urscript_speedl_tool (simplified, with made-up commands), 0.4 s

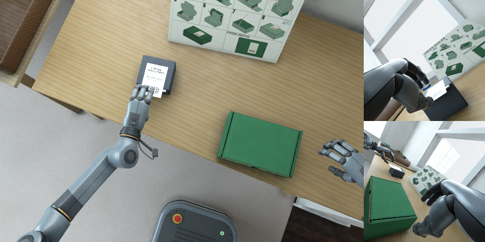R 441 941 33, -32 90 29, -49 -42 77, 53, tips 17 12 124, 27 81 125, 6 82 124, -16 83 121. L -113 1016 245, 16 71 68, -16 70 -69, 30, tips 16 -23 124, 26 -70 125, 6 -70 125, -15 -71 121. Base. Camera 1888, 0 99 16, 100 0 0

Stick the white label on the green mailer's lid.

right: speedl(in_tool([0.000, 0.000, 0.000, 0.00, 0.00, 0.00]), a=5)
right: rq_move(113)
right: set_thumb([0.000, 0.000, 0.000])
right: set_index([0.000, 0.000, 0.000])
right: set_middle([0.000, 0.000, 0.000])
right: set_ring([0.000, 0.000, 0.000])
left: speedl(in_tool([0.000, 0.014, 0.065, 0.00, 0.01, 0.01]), a=5)
left: rq_move(175)
left: set_thumb([0.000, 0.000, 0.000])
left: set_index([0.000, 0.000, 0.000])
left: set_middle([0.000, 0.000, 0.000])
left: set_ring([0.000, 0.000, 0.000])
set_base([0.000, 0.000, 0.000])
